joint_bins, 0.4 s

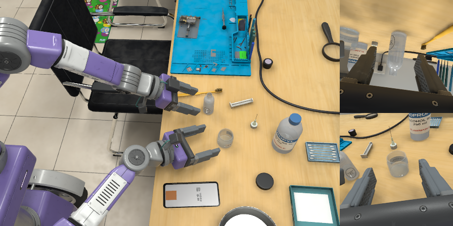R joints 2 90 65 64 23 -34 75, 709 201 57, 84 47 -28, 49 -87 0, 74. L joints -9 39 -33 95 -36 -14 31, 663 332 61, 82 11 -56, -13 99 0, 65. Torso joints 24. Camera 687 -243 866, -10 55 -83, 99 9 -6

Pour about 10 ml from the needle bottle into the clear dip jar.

87 149 114 32 164 177 100 189 151 153 151 88 118 140 136 167 128
